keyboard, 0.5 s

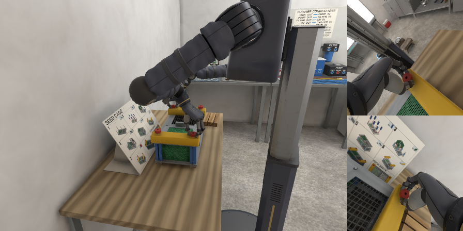R -18 467 1231, -1 100 -1, -99 -1 16, 20, tips 12 29 123, 25 62 125, 3 65 125, -10 43 56, -22 41 51. L 76 467 868, 0 100 0, -81 0 59, 20, tips 25 -29 124, 23 -66 125, 5 -61 124, -10 -43 56, -22 -42 51. Base. Camera 647, -1 40 92, 100 3 0

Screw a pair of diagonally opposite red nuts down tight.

R> f1 e19 x20 thumb 1 -2 2 index 0 -1 -1 L> f1 e19 x20 thumb -2 1 0 middle 1 -1 1 B 0 0 0.1
